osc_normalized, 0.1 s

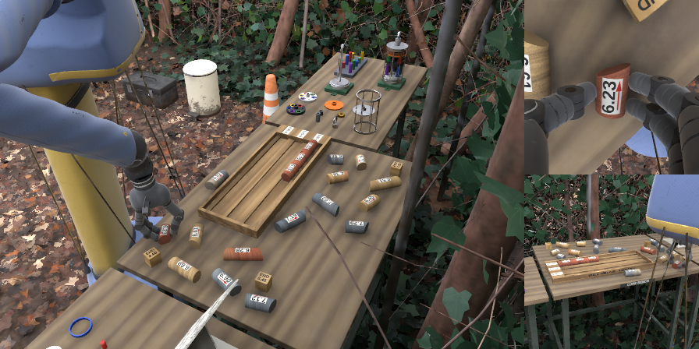R 275 -466 31, 12 0 -99, -99 -5 -12, 32, tips 0 -27 177, 15 26 179, -15 27 178. Base. Camera 605 -1410 953, -3 79 -61, 100 1 -4

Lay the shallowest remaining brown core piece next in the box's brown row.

[0.000, 0.000, 0.000, 0.000, 0.000, 0.000, 0.81, 0.000, 0.064, -0.024, 0.000, -0.048, -0.015, 0.000, -0.045, -0.015, 0.000, 0.000, 0.000]
